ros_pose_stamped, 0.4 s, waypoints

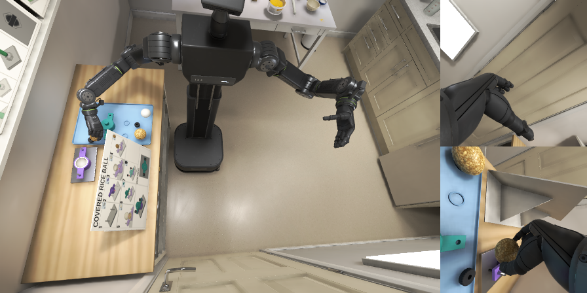R 256 -570 117, 35 -40 -85, 75 66 1, 30, tips 13 9 104, 12 67 105, 5 37 59, -8 35 52, -18 33 48. L 448 368 603, 48 -88 -2, -86 -47 19, 81, tips 13 10 103, 18 -89 104, 3 -89 105, -11 -90 102, -24 -88 86. Base. Camera 730 -113 1161, -37 16 -92, 5 99 15
right_pose: {position: {x: 0.2563, y: -0.5696, z: 0.1172}, orientation: {x: 0.399, y: 0.874, z: -0.112, w: 0.254}}
right_gripper: {position: 0.0300}
right_thumb: {thumb_x: 0.0129, thumb_y: 0.0094, thumb_z: 0.1045}
right_index: {index_x: 0.0124, index_y: 0.0673, index_z: 0.1055}
right_middle: {middle_x: 0.0053, middle_y: 0.0366, middle_z: 0.0590}
right_ring: {ring_x: -0.0081, ring_y: 0.0346, ring_z: 0.0525}
right_little: {little_x: -0.0182, little_y: 0.0329, little_z: 0.0479}
left_pose: {position: {x: 0.4481, y: 0.3675, z: 0.6034}, orientation: {x: 0.647, y: -0.304, z: 0.562, w: 0.415}}
left_gripper: {position: 0.0806}
left_thumb: {thumb_x: 0.0126, thumb_y: 0.0103, thumb_z: 0.1033}
left_index: {index_x: 0.0178, index_y: -0.0890, index_z: 0.1043}
left_middle: {middle_x: 0.0033, middle_y: -0.0895, middle_z: 0.1053}
left_ring: {ring_x: -0.0106, ring_y: -0.0901, ring_z: 0.1021}
left_little: {little_x: -0.0237, little_y: -0.0879, little_z: 0.0858}
base: {forward: 0.0000, left: 0.0000, turn_left: 0.000}

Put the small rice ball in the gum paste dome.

right_pose: {position: {x: 0.3652, y: -0.6352, z: 0.1144}, orientation: {x: 0.508, y: 0.815, z: -0.149, w: 0.236}}
right_gripper: {position: 0.0151}
right_thumb: {thumb_x: 0.0129, thumb_y: 0.0124, thumb_z: 0.1044}
right_index: {index_x: 0.0127, index_y: 0.0641, index_z: 0.1054}
right_middle: {middle_x: 0.0053, middle_y: 0.0366, middle_z: 0.0589}
right_ring: {ring_x: -0.0081, ring_y: 0.0347, ring_z: 0.0524}
right_little: {little_x: -0.0180, little_y: 0.0329, little_z: 0.0479}
left_pose: {position: {x: 0.4485, y: 0.3677, z: 0.6032}, orientation: {x: 0.647, y: -0.305, z: 0.562, w: 0.415}}
base: {forward: -0.0001, left: 0.0000, turn_left: -0.001}
